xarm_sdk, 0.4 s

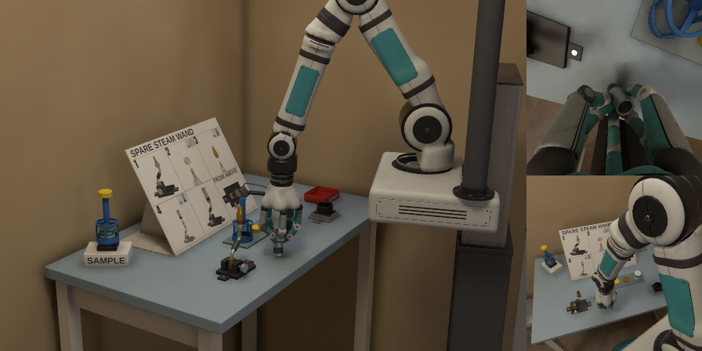R 400 47 50, 0 0 -100, -79 -61 0, 6, tips 0 -13 144, 27 -5 150, 1 13 144, -5 5 142, -5 -5 141. Base. Camera 10 1860 814, 22 -93 -31, -97 -24 1
arm.set_servo_cartesian([400.0, 46.8, 50.0, -179.9, -0.3, -52.4])
arm.set_gripper_position(33)
arm.move_thumb(0.0, -13.1, 143.7)
arm.move_index(27.3, -4.9, 150.4)
arm.move_middle(1.2, 12.9, 144.2)
arm.move_ring(-4.8, 5.2, 142.4)
arm.move_little(-4.6, -5.2, 140.6)
base.move(0.0, 0.0, 0.0)

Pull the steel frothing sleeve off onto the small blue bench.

arm.set_servo_cartesian([401.9, 48.5, 48.9, -180.1, -0.1, -52.5])
arm.set_gripper_position(39)
arm.move_thumb(0.0, -14.4, 144.5)
arm.move_index(27.3, -6.6, 150.3)
arm.move_middle(4.1, 13.0, 145.2)
arm.move_ring(-4.0, 4.6, 142.5)
arm.move_little(-4.6, -6.1, 140.6)
base.move(0.1, 0.0, 0.0)
